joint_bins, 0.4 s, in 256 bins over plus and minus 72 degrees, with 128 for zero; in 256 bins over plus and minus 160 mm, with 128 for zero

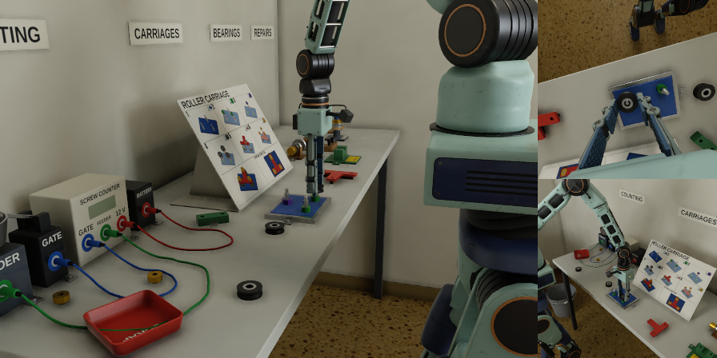R joints 41 43 1 111 -1 25 -39, 374 -294 863, 0 0 -100, 0 100 0, 40. Torso joints 431. Base. Camera 68 826 1206, 34 -90 -28, -94 -35 -3

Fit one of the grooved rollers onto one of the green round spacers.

128 131 128 128 128 126 128 54 128 128 128 128
